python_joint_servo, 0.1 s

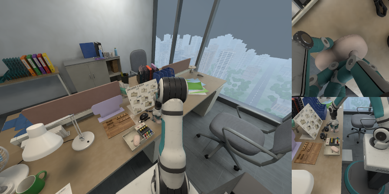R joints 32 28 109 -1 43 51, 486 -270 828, -1 0 -100, 13 -99 0, 59, tips 0 -32 145, -20 7 91, 23 32 147, -23 33 147, 14 4 117. Torso joints 589. Base. Camera 16 139 1551, 68 -42 -60, -52 -85 0
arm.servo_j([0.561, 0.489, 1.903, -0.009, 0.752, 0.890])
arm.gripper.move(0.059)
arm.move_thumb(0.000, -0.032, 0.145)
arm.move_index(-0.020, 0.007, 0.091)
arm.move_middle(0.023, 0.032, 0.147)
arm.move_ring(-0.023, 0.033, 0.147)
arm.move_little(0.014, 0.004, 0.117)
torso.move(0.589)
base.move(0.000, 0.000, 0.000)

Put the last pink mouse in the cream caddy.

arm.servo_j([0.465, 0.422, 1.945, -0.064, 0.812, 1.102])
arm.gripper.move(0.044)
arm.move_thumb(0.000, -0.020, 0.140)
arm.move_index(-0.020, 0.006, 0.093)
arm.move_middle(0.020, 0.026, 0.145)
arm.move_ring(-0.018, 0.022, 0.144)
arm.move_little(0.017, 0.005, 0.113)
